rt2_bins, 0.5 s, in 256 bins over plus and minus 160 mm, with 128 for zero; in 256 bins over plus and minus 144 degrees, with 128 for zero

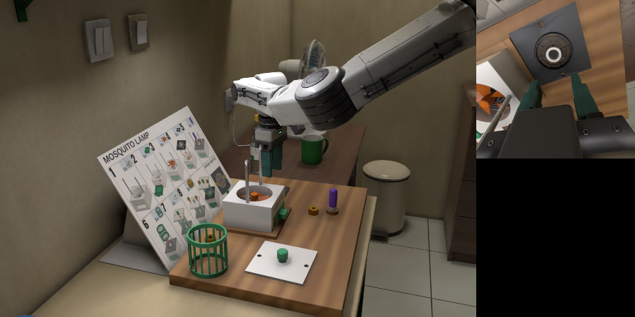R 706 -351 877, -1 0 -100, -58 -82 0, 46. Base. Camera 857 764 1359, -5 -93 -37, -100 7 -3

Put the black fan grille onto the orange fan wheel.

0 142 116 111 128 128 136 129 128 128 128
